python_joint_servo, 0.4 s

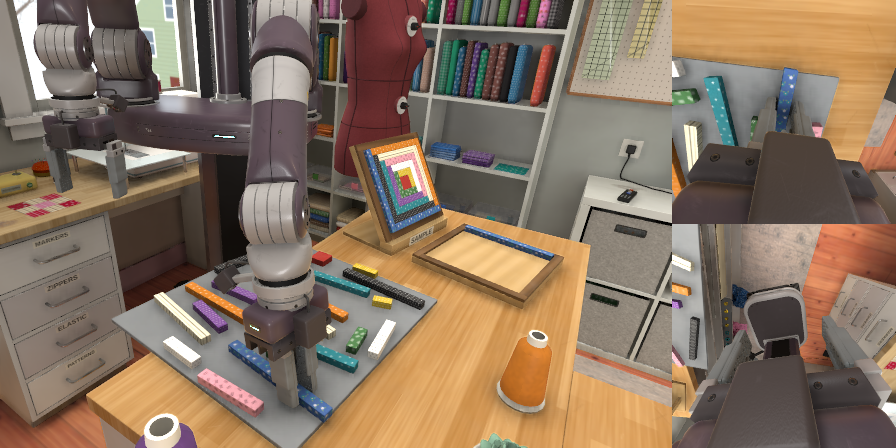R joints -18 14 25 120 0 22 18, 332 -104 861, 0 0 -100, 0 -100 0, 94. L joints 12 67 14 55 -11 37 55, 578 322 729, 9 14 -99, 85 -52 0, 22. Torso joints 636. Base. Camera 967 407 1130, -90 -11 -41, -15 99 5
right.servo_j([-0.313, 0.243, 0.434, 2.087, -0.002, 0.386, 0.315])
right.gripper.move(0.094)
left.servo_j([0.208, 1.172, 0.250, 0.968, -0.196, 0.653, 0.962])
left.gripper.move(0.022)
torso.move(0.636)
base.move(0.000, 0.000, 0.000)

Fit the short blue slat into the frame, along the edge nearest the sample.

left.servo_j([0.208, 1.157, 0.251, 0.977, -0.195, 0.657, 0.962])
left.gripper.move(0.000)
